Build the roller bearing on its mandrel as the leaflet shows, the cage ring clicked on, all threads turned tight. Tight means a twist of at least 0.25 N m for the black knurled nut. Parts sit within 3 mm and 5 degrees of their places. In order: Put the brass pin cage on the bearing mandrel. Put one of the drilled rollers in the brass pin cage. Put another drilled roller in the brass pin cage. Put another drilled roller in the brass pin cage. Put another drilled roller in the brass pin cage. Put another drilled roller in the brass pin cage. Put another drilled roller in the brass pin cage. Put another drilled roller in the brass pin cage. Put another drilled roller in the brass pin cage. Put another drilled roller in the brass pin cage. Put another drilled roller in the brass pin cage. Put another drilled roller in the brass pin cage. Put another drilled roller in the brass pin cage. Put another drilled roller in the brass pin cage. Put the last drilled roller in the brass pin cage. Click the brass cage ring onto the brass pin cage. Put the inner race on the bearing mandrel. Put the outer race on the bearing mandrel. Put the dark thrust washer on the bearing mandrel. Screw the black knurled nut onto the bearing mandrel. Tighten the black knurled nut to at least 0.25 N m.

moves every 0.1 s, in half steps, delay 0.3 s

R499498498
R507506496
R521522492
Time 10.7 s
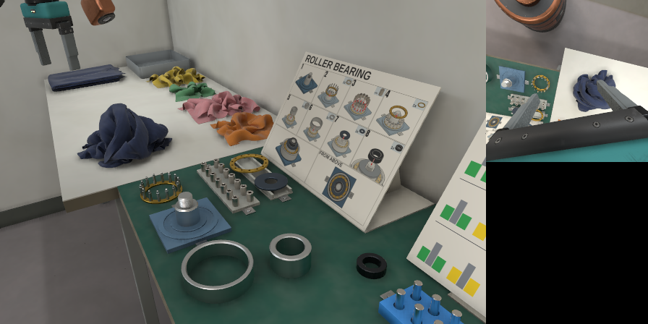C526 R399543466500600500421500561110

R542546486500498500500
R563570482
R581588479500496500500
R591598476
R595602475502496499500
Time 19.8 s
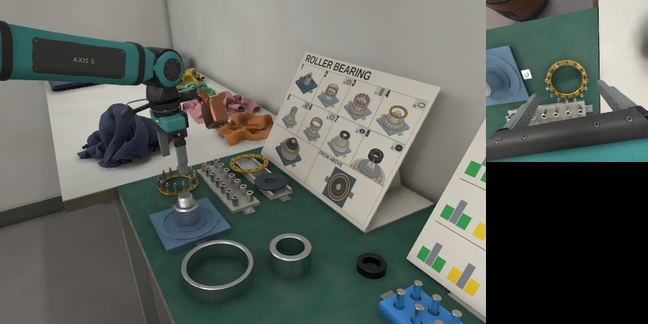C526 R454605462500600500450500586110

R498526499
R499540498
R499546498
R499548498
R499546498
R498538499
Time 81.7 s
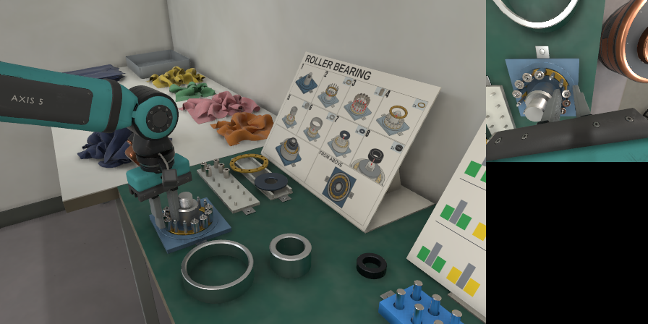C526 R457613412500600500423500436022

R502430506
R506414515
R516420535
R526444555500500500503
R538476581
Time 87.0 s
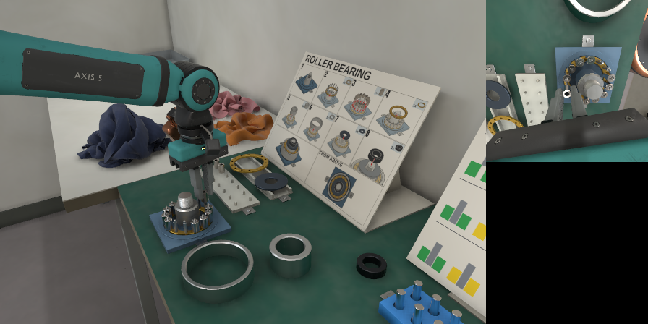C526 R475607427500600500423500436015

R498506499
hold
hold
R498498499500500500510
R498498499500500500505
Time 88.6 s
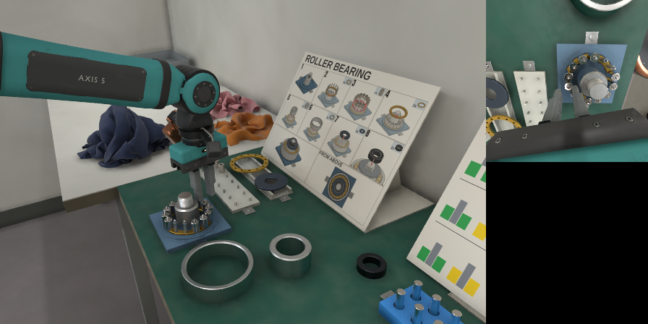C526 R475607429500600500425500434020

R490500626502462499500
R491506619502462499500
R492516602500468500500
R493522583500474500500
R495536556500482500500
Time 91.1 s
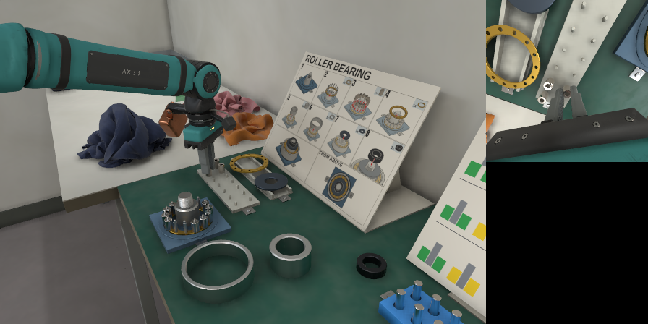C526 R473614469500600500458500409015

R491426461
R486422429
R480432402
R476450380
R475464370
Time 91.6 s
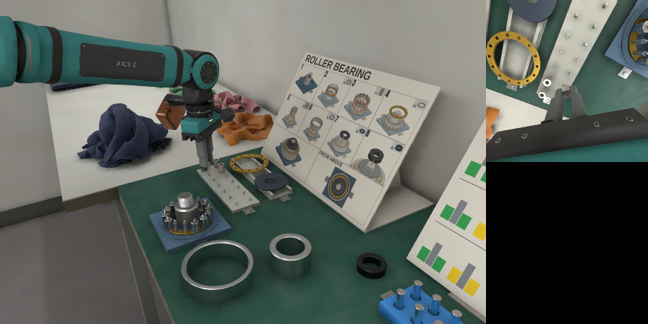C526 R472606465500600500458500409015

R474472366
R473476364
R473480362
R473482362
R475492368
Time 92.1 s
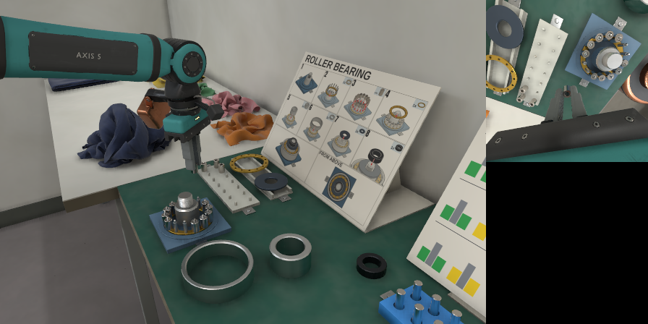C526 R468598442500600501458501409015

R475508378
R480526402
R485540434
R491540463
R496530485
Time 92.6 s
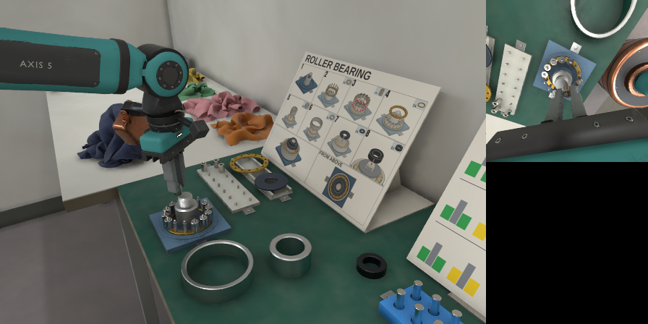C526 R463596416500600501458501409015

hold
hold
R498500499
hold
hold
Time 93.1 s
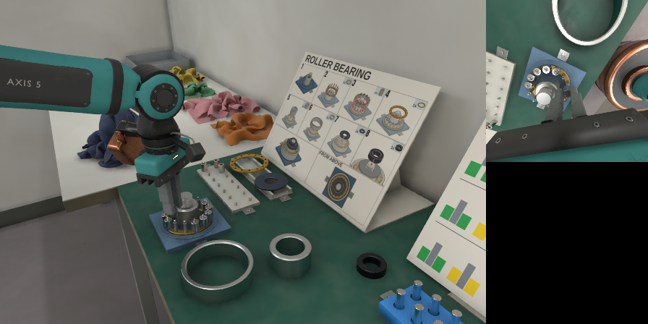C526 R462603409500600500458500409015

R498510499
R498524499500502500500
R498538499
R498544501
R498540499
R498532499
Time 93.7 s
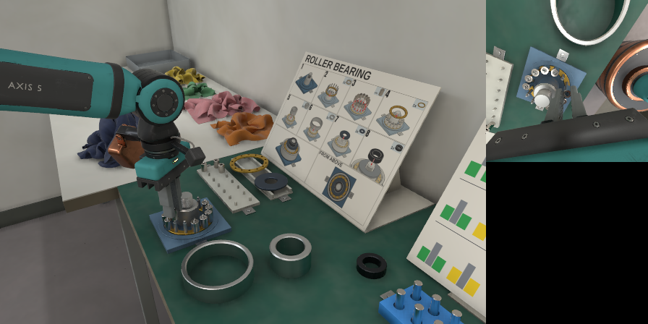C526 R462605409500600500458500409015

R498518499
hold
hold
hold
hold
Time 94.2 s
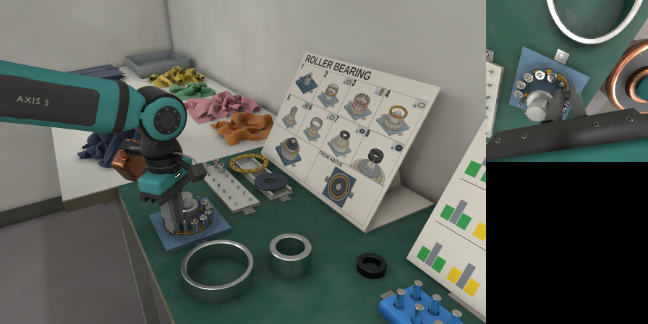C526 R462612409500600500457500410015

hold
R498500501500500500510
R498500501500500500504
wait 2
R498488499
R498468499
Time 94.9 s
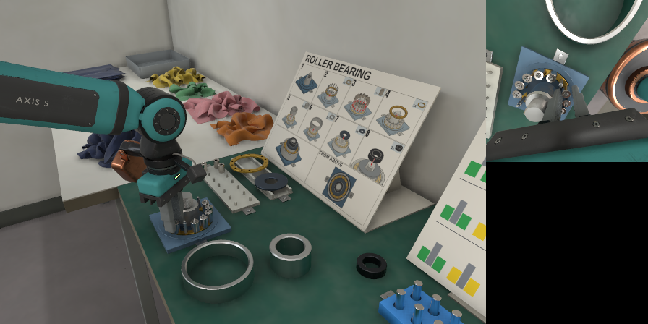C526 R461613409500600500457500410019

R499442502
R500414508
R507398525
R514400548
R522422577500500500504
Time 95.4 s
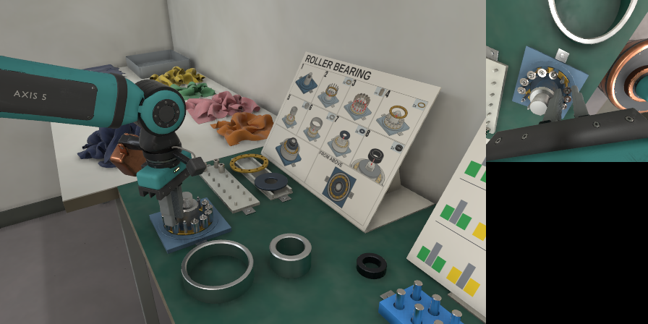C526 R462608410500600500457500410018

R529454602
R534486617
R536510625
R536524627
R536530627
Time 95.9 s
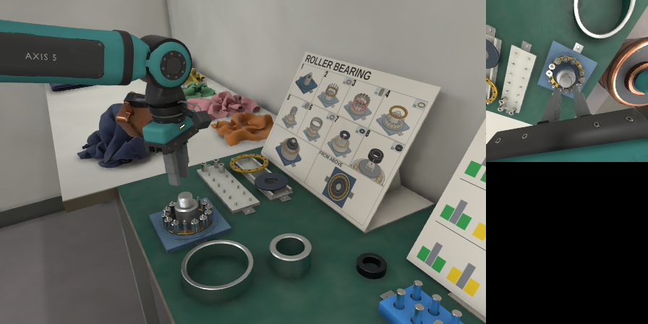C526 R466592422500600500457500410023

R535532627
R536534625
R533536622
R533538615
R529540602
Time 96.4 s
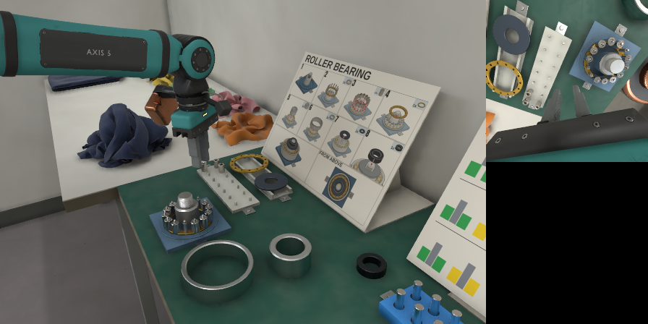C526 R473597447500600500457500410023

R524542585
R518546562
R510550541
R504548522
R501540510
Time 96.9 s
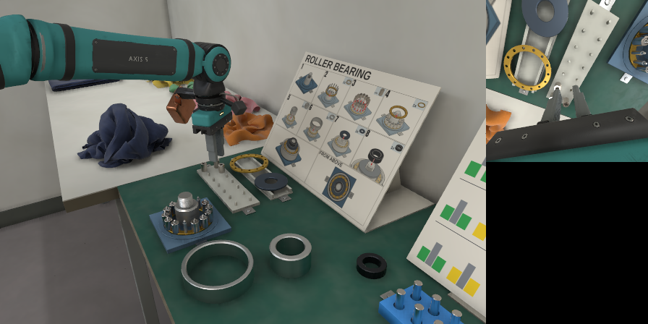C526 R480606469500600500457500410023

R499524502
hold
hold
hold
hold
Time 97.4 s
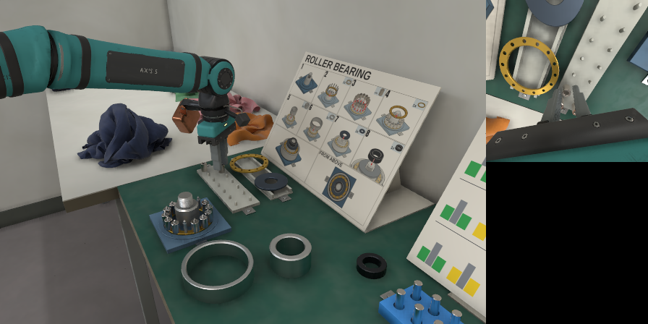C526 R481614473500600500457500410023

R499498498500500500486
hold
hold
hold
R499488498
R499468496500498500500
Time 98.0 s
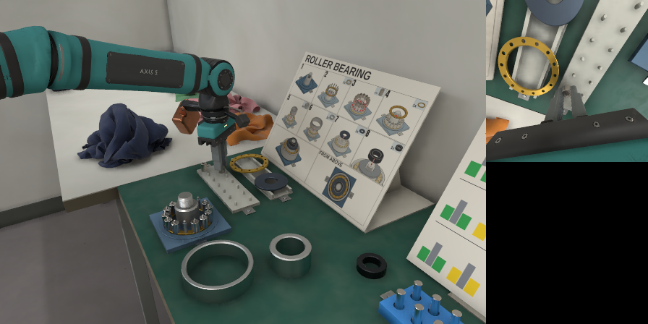C526 R481614473500600500457500410015

R494444481
R489426453
R481422420
R475434393
R470450373
R469466363
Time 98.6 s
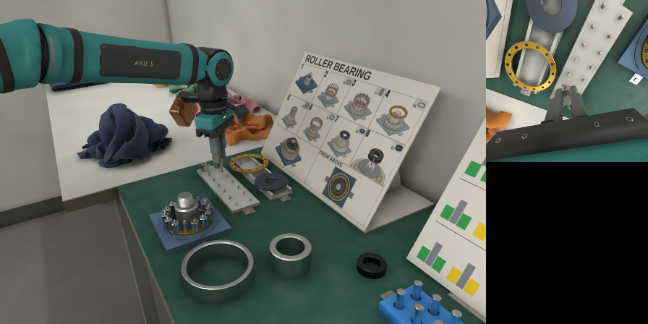C526 R480606469500600500458500409015

R467478362
R469492363
R473508383
R480522414
R485528448
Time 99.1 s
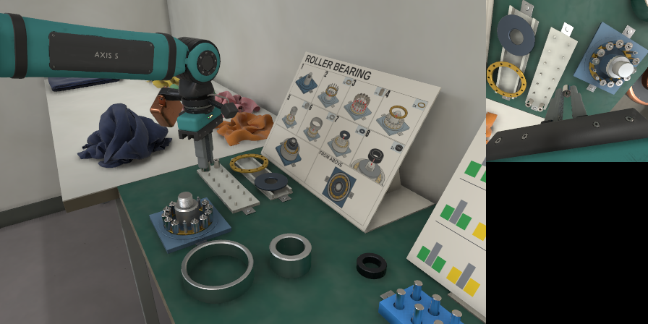C526 R475598446500600501458501409015

R493526475
hold
R497506497
hold
hold
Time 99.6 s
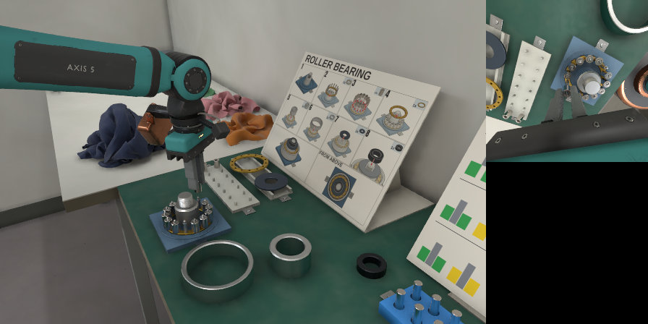C526 R471603430500600500458500409015

hold
R498510501
R496522501
R496538499
R496544499
R496540499
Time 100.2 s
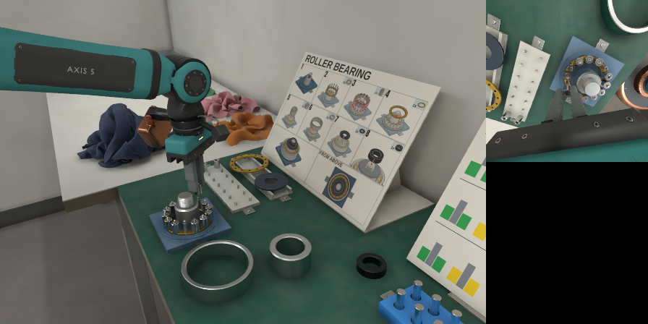C526 R471603430500600500458500409015

R498530499
R498518499
hold
hold
hold
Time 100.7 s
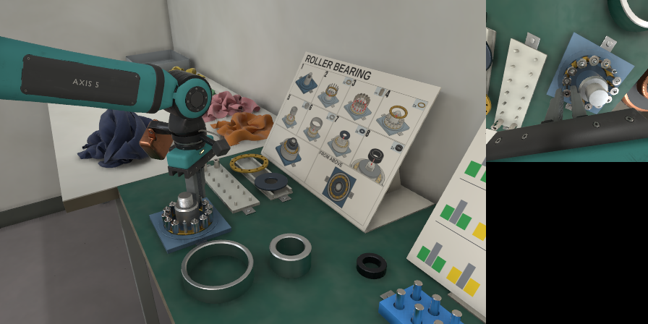C526 R471611430500600500458500409015

R498498501500500500510
R498498501500500500504
R498496499
R497482497
R499466504
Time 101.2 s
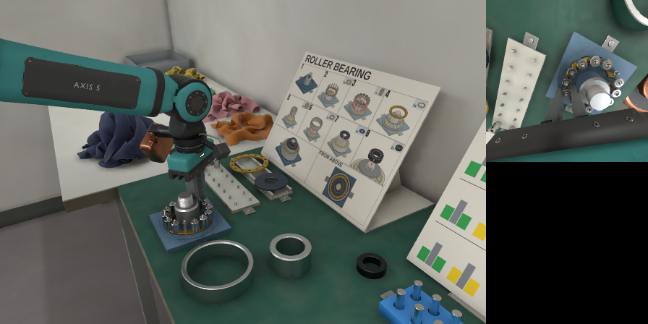C526 R471613430500600500458500409022

R499456525500494500500
R498456551500486500500
R495466585500476500500
R494476610500470500504
R493484629500464500500
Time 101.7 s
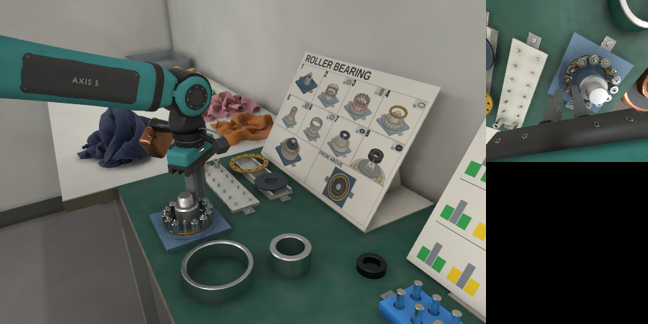C526 R471610430500600500458500409019

R493492635502462499500
R493500635502462499500
R491506627502464499500
R492514610500468500500
R492522590500474500500
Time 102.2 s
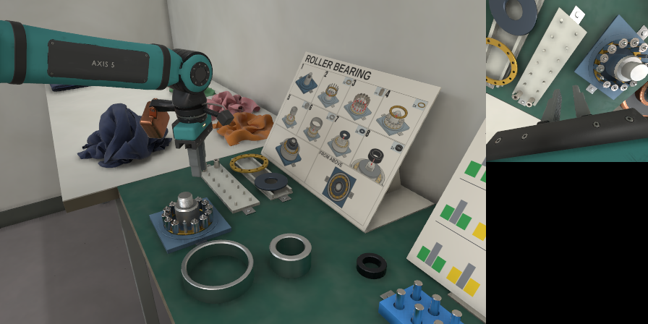C526 R470604452500600500478500403023

R495534564502482499500
R497544540502488499500
R498540521
R498532509
hold
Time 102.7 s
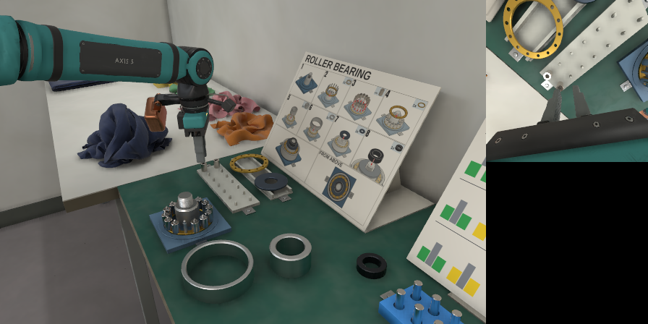C526 R469608473500600499499499400023

R499506498
hold
hold
hold
R498498499500500500486
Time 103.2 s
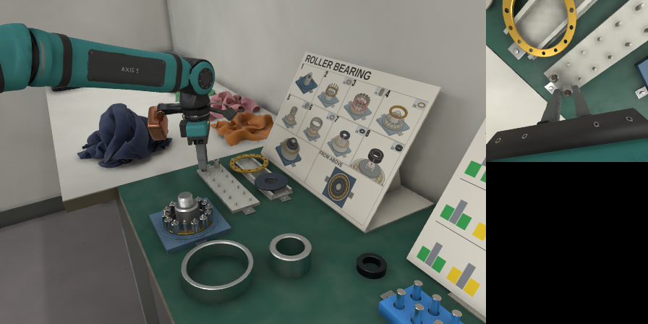C526 R469614476500600500501500400023

hold
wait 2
R499494498
R499480498
R500460492
R498436471
